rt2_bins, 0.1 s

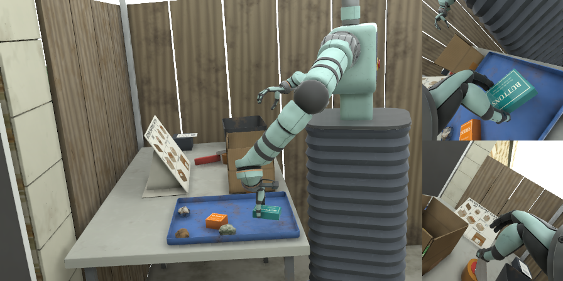R 388 -288 288, 34 47 -82, 77 36 53, 52, tips 13 7 104, 18 71 105, 3 72 105. L 249 404 71, 0 -1 -100, -13 99 -1, 50, tips 13 -1 104, 18 -63 105, 3 -64 105. Base. Camera -116 1678 660, 36 -90 -25, -93 -35 -8

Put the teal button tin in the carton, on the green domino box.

0 128 128 128 128 128 128 93 128 128 128 128 128 128 128 128 128 135 113 138 126 127 129 144 128 128 128 128 128 128 128 128 128 128 128 128
